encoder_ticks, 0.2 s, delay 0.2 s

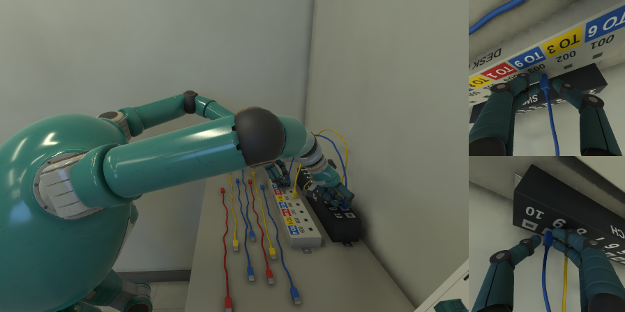R joints 132 57 -108 84 75 -54 -38, 728 -182 95, 59 -7 -81, -16 97 -21, 18, tips 0 -18 146, 12 16 146, -12 18 147. L joints 124 56 -99 93 -110 44 124, 687 77 62, 57 -24 -79, 62 75 22, 18, tips 0 18 146, 12 -16 146, -12 -18 147. Torso joints 354. Base. Camera 226 -723 479, 29 90 -33, 95 -31 -1
3550,2693,821,3001,2904,1430,1617,18,0,-18,146,12,16,146,-12,18,147,3462,2688,918,3101,797,2546,3454,18,0,18,146,12,-16,146,-12,-18,147,354,0,0,2048

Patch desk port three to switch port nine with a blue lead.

3568,2699,809,3020,2910,1427,1627,18,0,-18,146,12,17,146,-12,17,147,3475,2704,918,3121,819,2562,3432,18,0,18,146,12,-17,147,-12,-18,146,355,0,0,2048
